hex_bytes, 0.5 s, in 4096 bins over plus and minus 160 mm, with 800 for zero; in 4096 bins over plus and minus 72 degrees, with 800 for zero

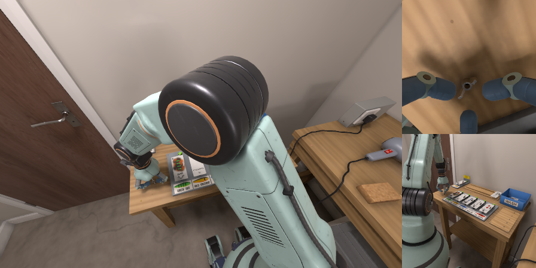R -202 611 258, 0 100 0, 68 0 73, 30, tips 0 -23 132, 20 12 132, -20 11 132. Base. Head -16 50. Camera 621, 0 77 64, 100 0 0

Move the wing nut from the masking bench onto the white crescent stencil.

8017F89208027FE8B1CA4800800800800800800800800800800800800800800
